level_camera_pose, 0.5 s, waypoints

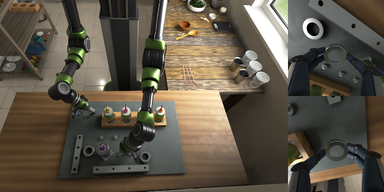R -282 888 394, -1 100 0, -99 -1 14, 50, tips 0 -33 145, 12 34 146, -12 34 146. L -23 888 184, 0 100 0, -89 0 -46, 50, tips 0 33 145, 12 -34 146, -12 -35 146. Base. Camera 1808, 5 86 51, 100 -6 0
R430722349499600500401499514050t500500500i500500500m500500500 L494722296500600500411500454050t500500500i500500500m500500500 B500500500

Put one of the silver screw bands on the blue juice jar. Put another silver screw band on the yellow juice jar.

R430701348499600500401499514035t500516496i500486497m500487497 L494701296500600500411500454035t500484496i500514497m500515497
